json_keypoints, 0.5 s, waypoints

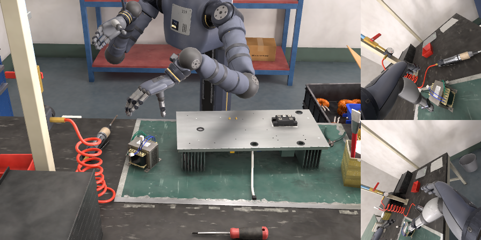R 490 8 302, 53 83 -16, 79 -55 -26, 96, tips 15 -12 123, 21 106 124, 4 106 125, -13 107 122, -28 104 102. L 623 393 183, 28 0 -96, -87 43 -25, 96, tips 15 12 123, 21 -106 124, 4 -106 125, -13 -107 122, -28 -104 102. Camera 1378 1406 887, -57 -65 -50, -74 67 -1
{"right": {"points": [426.9, -91.9, 321.5, 444.5, 40.1, 316.5, 536.4, -24.2, 286.9], "thumb": [14.9, -12.0, 123.1], "index": [21.1, 105.6, 124.2], "middle": [3.9, 106.3, 125.3], "ring": [-12.6, 106.7, 121.6], "little": [-28.1, 104.3, 102.2]}, "left": {"points": [589.3, 393.1, 297.9, 572.3, 418.0, 168.1, 672.9, 368.2, 197.1], "thumb": [15.0, 12.0, 123.1], "index": [21.1, -105.6, 124.2], "middle": [4.0, -106.2, 125.3], "ring": [-12.6, -106.9, 121.5], "little": [-28.2, -104.4, 102.2]}}

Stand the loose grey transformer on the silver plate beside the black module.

{"right": {"points": [426.7, -92.0, 321.9, 444.2, 40.0, 317.0, 536.1, -24.2, 287.4]}, "left": {"points": [597.2, 386.5, 286.2, 578.6, 424.3, 159.7, 677.7, 368.1, 181.5]}}
